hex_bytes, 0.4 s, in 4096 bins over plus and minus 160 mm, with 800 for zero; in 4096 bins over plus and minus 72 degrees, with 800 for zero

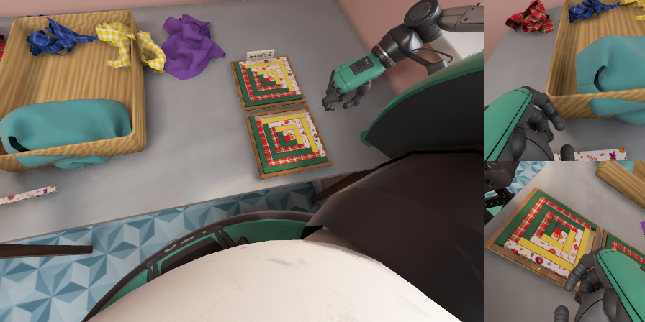R 283 431 342, 11 99 -10, -98 10 -15, 9, tips 17 30 107, 17 65 108, 6 43 74, -10 40 66, -21 39 59. L -480 420 109, 28 94 18, 58 -2 -81, 9, tips 18 -29 106, 18 -64 108, 7 -43 74, -10 -41 66, -21 -39 60. Base. Head -27 61. Camera 493, 5 92 39, 100 -6 0

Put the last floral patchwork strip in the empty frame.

800800800800800800E6780080080080080080080080080080080080080080080077082699975981D9D9E68800800800800800800800800800800800800800800800800800800800800
